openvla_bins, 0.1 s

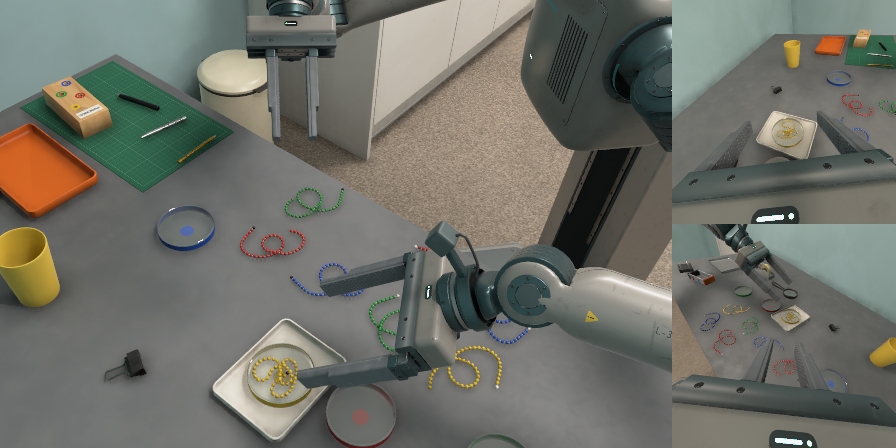R -60 -133 930, 4 99 -13, -100 3 -8, 40. L -16 126 771, -83 25 49, 18 -71 68, 121. Camera 780, 4 -69 -73

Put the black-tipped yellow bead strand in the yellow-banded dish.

done
